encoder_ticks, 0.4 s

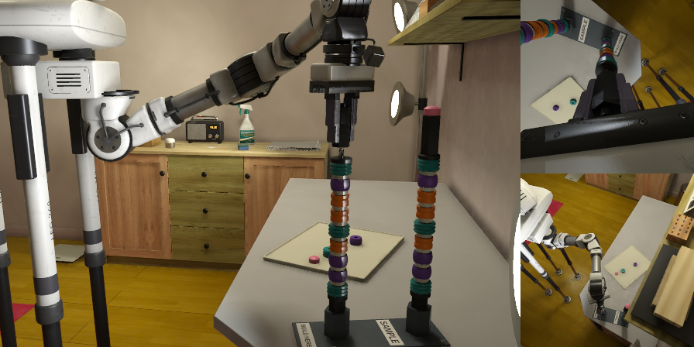R joints -3 112 79 66 73 109 -15, 727 -318 384, -1 1 -100, -80 -60 0, 27. Torso joints 672. Base. Camera 583 -1172 499, 0 98 -21, 100 -1 -1
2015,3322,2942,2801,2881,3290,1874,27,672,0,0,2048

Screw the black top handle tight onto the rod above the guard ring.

2010,3311,2947,2815,2885,3277,1869,1,672,0,0,2048
